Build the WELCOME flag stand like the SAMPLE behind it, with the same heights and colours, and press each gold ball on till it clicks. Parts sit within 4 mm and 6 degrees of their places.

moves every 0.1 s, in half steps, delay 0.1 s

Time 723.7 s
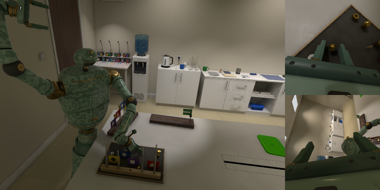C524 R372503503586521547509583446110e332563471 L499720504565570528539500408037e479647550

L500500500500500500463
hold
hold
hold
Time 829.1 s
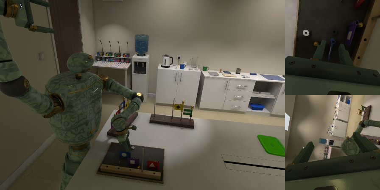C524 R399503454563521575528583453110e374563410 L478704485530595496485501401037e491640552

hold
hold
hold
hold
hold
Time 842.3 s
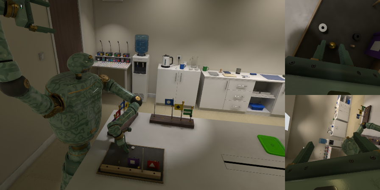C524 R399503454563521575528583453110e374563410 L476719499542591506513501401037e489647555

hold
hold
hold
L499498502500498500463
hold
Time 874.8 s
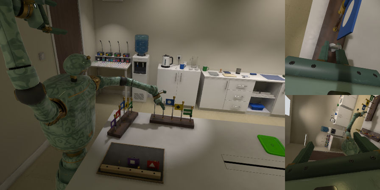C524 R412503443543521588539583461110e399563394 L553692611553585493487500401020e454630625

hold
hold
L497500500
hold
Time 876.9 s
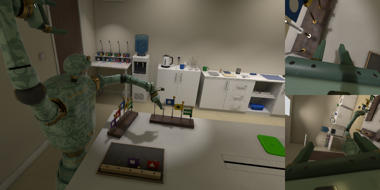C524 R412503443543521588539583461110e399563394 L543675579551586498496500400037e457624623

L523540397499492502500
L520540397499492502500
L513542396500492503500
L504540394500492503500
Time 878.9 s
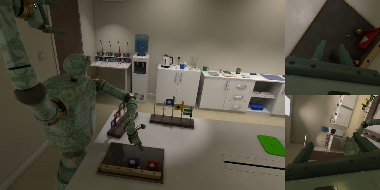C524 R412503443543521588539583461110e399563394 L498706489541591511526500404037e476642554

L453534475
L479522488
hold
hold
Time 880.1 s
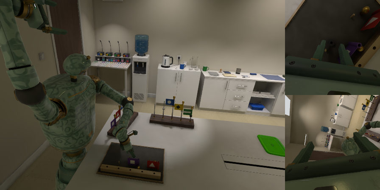C524 R412503443543521588539583461110e399563394 L487714483539591512530500405037e473647546

L510540503500500500500
L506522502
hold
hold
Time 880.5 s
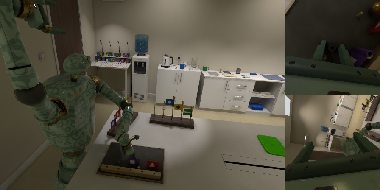C524 R412503443543521588539583461110e399563394 L489722484538592513531501405037e470652546

hold
L500500500500500500463
hold
hold
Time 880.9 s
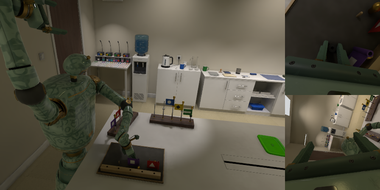C524 R412503443543521588539583461110e399563394 L489722484538592513531501405020e470652546

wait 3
L506472521500496500500
L513446544500488500500
L522440570500482500500
L528446588500478500500
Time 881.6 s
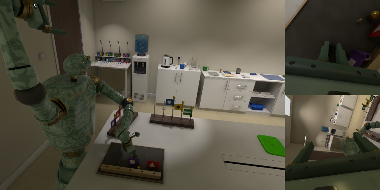C524 R412503443543521588539583461110e399563394 L491717488538592514534500406020e473649550

L534452598500474500500
L534456600502472501500
L533460602502472501500
L533462605502472501500
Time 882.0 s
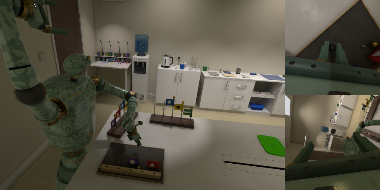C524 R412503443543521588539583461110e399563394 L497707507535592520549500413020e478641567

L533462605502474501500
L533462605502474501500
L533462602500472500500
L532464599501472498500
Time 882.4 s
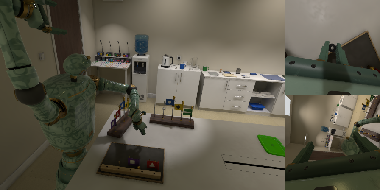C524 R412503443543521588539583461110e399563394 L504699529530592526565500424020e478634584

L533464602503474500500
L533464602502474501500
L533464602500474500500
L531462601500474500500
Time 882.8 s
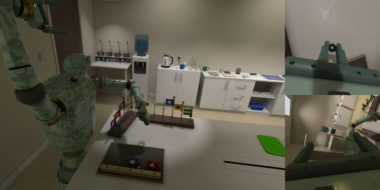C524 R412503443543521588539583461110e399563394 L511692550524592532579501438020e474628599

L531462601500474500500
L532464599500474500500
L533466602501474498500
L531468601501474498500
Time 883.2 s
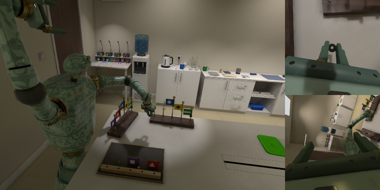C524 R412503443543521588539583461110e399563394 L519684571518592536589500454020e468623610

L531470601500476500500
L530476602502478501500
L529484604502482501500
L527490603501486498500
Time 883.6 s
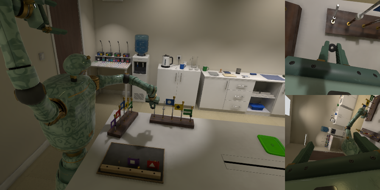C524 R412503443543521588539583461110e399563394 L526678592511592538596501471020e464620617

L521498585501490498500
L513504563501494498500
L507506532
L504502511
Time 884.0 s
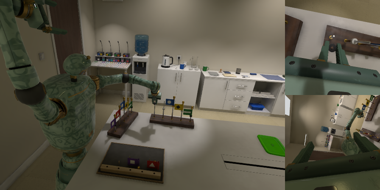C524 R412503443543521588539583461110e399563394 L530677610507592539598501479020e461621620

hold
L498498499
L499500502
L502504517
L505508532
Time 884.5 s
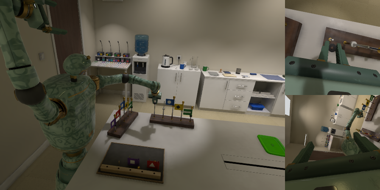C524 R412503443543521588539583461110e399563394 L531678612508591540598501479020e461621620

L503506528
L501504514
L502504504
L500508500
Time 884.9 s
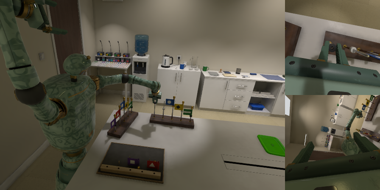C524 R412503443543521588539583461110e399563394 L532679617508592539598501479020e460622621

L500510500
L499510502
hold
hold
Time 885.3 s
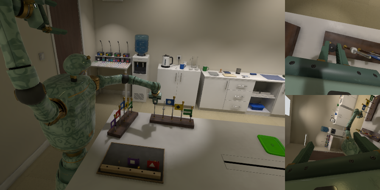C524 R412503443543521588539583461110e399563394 L532681617508591540598501479020e460623621

hold
hold
L498528499
L498556499
L500572500
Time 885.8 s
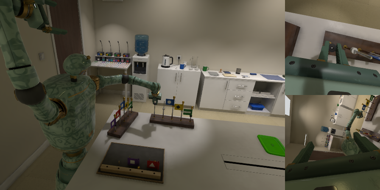C524 R412503443543521588539583461110e399563394 L532684617508592539598501479020e460624621

L500574500
L500564500
L499548502
L498526499
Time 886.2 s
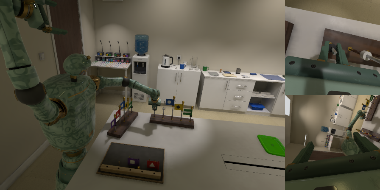C524 R413503443543521588539583461110e399563394 L532699617508592540598501479020e461630618

hold
L500500500
hold
hold
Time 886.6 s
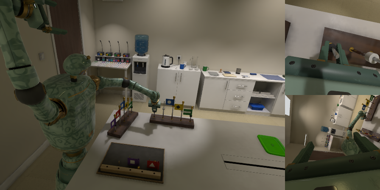C524 R412503443543521588539583461110e399563394 L532702617508592540598501479020e462631617

L500500500500500500517
hold
hold
hold
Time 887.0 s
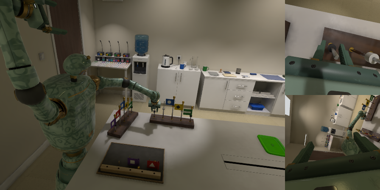C524 R412503443543521588539583461110e399563394 L532702617508592539598501479037e462631617

hold
hold
L497484466500502500500e505488497
L495470431500504500500e512482492
L494462407501508498500
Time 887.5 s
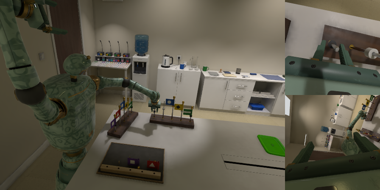C524 R413503443543522588539583461110e399563394 L532700612508592539598501478037e462631617

L493466398501512498500
L495472392500516500500
L495478390502520501500
L493482388503526500500
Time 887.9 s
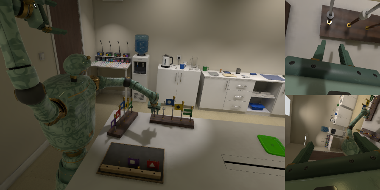C524 R412503443543521588539583461110e399563394 L530694591513591539595500468037e466628613

L493486388501530498500
L493492388501532498500
L495496387503534500500
L495498387504536498500
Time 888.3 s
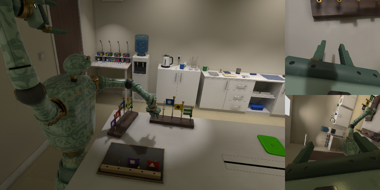C524 R412503443543521588539583461110e399563394 L529691567522590537586500448037e472628604

L493500386503538497500
L492502387503538497500e521502442
L493500386501538498500
L493498386501538498500
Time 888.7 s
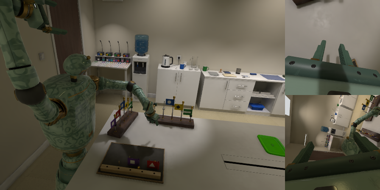C524 R412503443543521588539583461110e399563394 L527691543533589531568500427037e477630591

L493500386500538497500
L493502386501538496500
L493500386501538496500
L492500384501538496500
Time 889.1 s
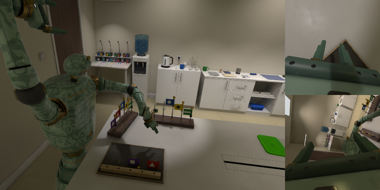C524 R412503443543521588539583461110e399563394 L526692518542588522545500411037e480632576

L492500384501538496500
L492500384501538496500
L493502386500538497500
L493508386498538496500
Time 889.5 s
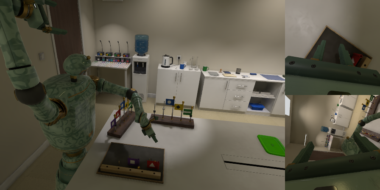C524 R412503443543521588539583461110e399563394 L524692494549587510519501402037e480634560

L496516385498538496500
L502530393499536494500
L508544403501532496500
L511552434500522497500
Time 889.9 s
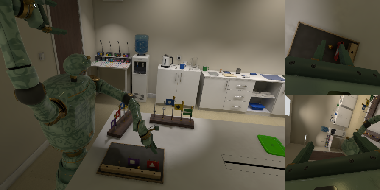C524 R412503443543521588539583461110e399563394 L524697470552585497493501400037e475637543

L512548466498512499500
L510530490
L504512498498502499500
hold
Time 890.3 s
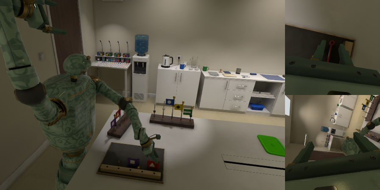C524 R412503443543521588539583461110e399563394 L525705463552585493485501401037e469641532

hold
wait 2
L507520501
L514542499
L514548499
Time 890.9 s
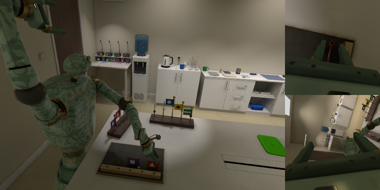C524 R412503443543521588539583461110e399563394 L526707463552585492485501401037e469642531

L513540500
L507524501
hold
hold
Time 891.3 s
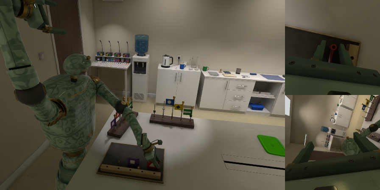C524 R412503443543521588539583461110e399563394 L529715463552585492485500401037e463645525

L500498500498500499463
hold
L500498500500500500500
hold
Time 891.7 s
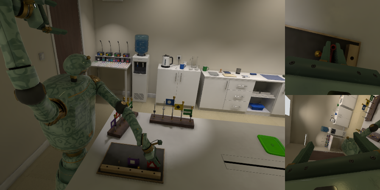C524 R412503443543521588539583461110e399563394 L529715462552585492485500401013e464645525

hold
hold
L500488500
L500474500
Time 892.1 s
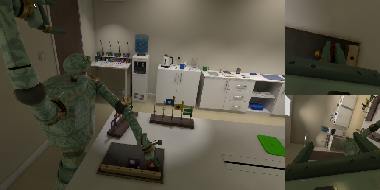C524 R412503443543521588539583461110e399563394 L529715462552585492485500401013e463645525

L499454502
L499440507
L502432533e546466561
L506434562
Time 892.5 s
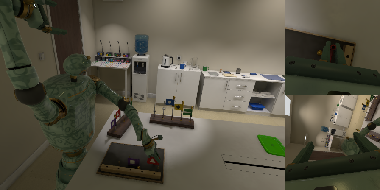C524 R412503443543521588539583461110e399563394 L529705463553585492484500401013e468642530

L512444590
L513458607502502501500
L514470612
L513474614
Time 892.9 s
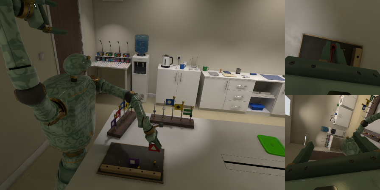C524 R413503443543521588539583461110e399563394 L531694483553585492483501401013e478636552

L513472614499502502500
L513470614
L512466611
L512460608502500501500e487468595
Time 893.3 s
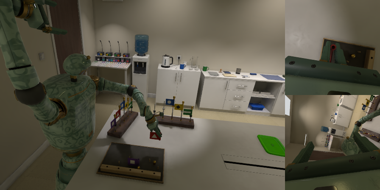C524 R412503443543521588539583461110e399563394 L534688506552585490482500402013e480633576

L513456607502502501500
L513452604
L513448604
L513442601500502500500
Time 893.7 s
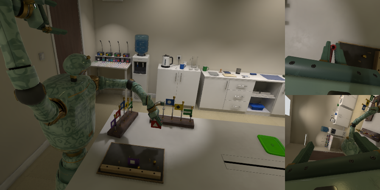C524 R412503443543521588539583461110e399563394 L537678528552585490481500402013e476627595

L511438597
L509436596
L511438597
L511442600502502501500
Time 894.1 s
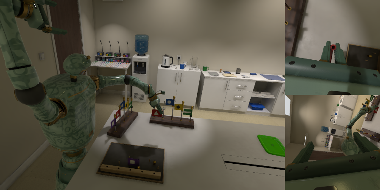C524 R412503443543521588539583461110e399563394 L539665549552585489480500402013e468621611

L513452604
L513462607
L512474611500500500500
L513482614
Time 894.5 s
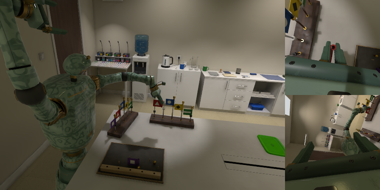C524 R412503443543521588539583461110e399563394 L542656571551585489479500402013e460617621

L513496614
L513506614
L514516612
L510524607
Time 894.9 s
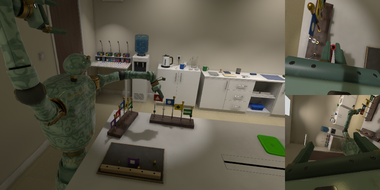C524 R412503443543521588539583461110e399563394 L545656595551585489479500402013e452618629

L510524589e483500512
L506520565501500498500
L503510534
L501504511
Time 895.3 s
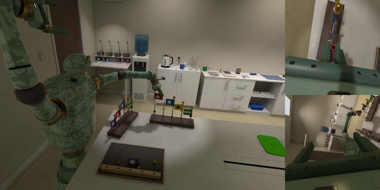C524 R412503443543521588539583461110e399563394 L547661612551585489479500402013e448618631

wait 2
L498498499
hold
L510500498
L529506490
